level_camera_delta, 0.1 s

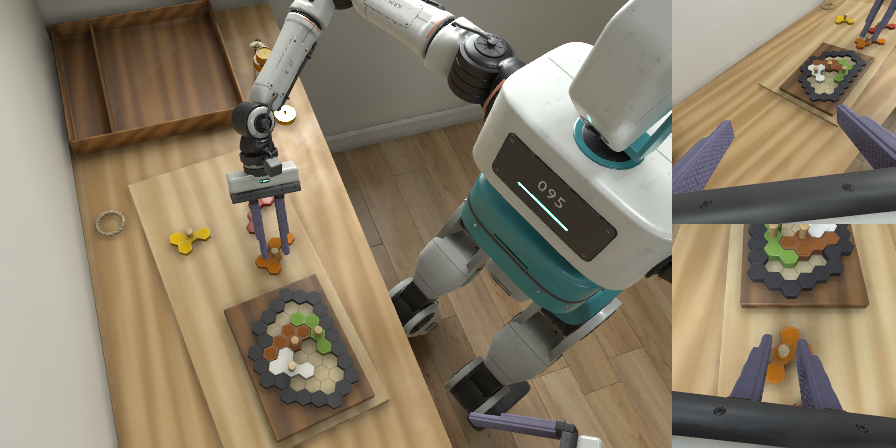R -33 1041 530, 17 79 -58, -96 0 -28, 30. L 251 844 108, -76 60 25, 35 4 94, 128. Base. Camera 1083, 7 87 49, 100 -8 0

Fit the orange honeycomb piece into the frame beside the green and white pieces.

R500500500500500500470 L500500500 B500500500
